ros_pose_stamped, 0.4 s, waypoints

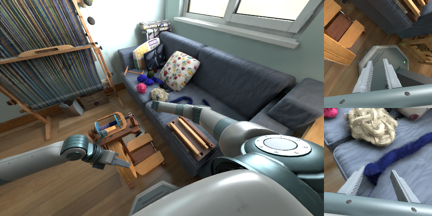R 790 -338 520, 53 -37 -76, -57 -82 0, 70. L 358 66 693, -17 -41 -89, -58 -69 43, 29. Base. Head -26 47. Camera 127 -35 1303, 61 -30 -73, -43 -90 0
right_pose: {position: {x: 0.7900, y: -0.3379, z: 0.5196}, orientation: {x: 0.896, y: -0.278, z: 0.330, w: 0.102}}
right_gripper: {position: 0.0704}
left_pose: {position: {x: 0.3579, y: 0.0659, z: 0.6932}, orientation: {x: 0.920, y: -0.317, z: -0.016, w: 0.229}}
left_gripper: {position: 0.0290}
base: {forward: 0.0000, left: 0.0000, turn_left: 0.000}
head: {pan: -0.450, tilt: 0.820}

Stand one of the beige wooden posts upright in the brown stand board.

right_pose: {position: {x: 0.8156, y: -0.3359, z: 0.6466}, orientation: {x: 0.881, y: -0.286, z: 0.364, w: 0.092}}
left_pose: {position: {x: 0.3577, y: 0.0660, z: 0.6932}, orientation: {x: 0.920, y: -0.317, z: -0.016, w: 0.228}}
base: {forward: 0.0002, left: -0.0001, turn_left: 0.000}
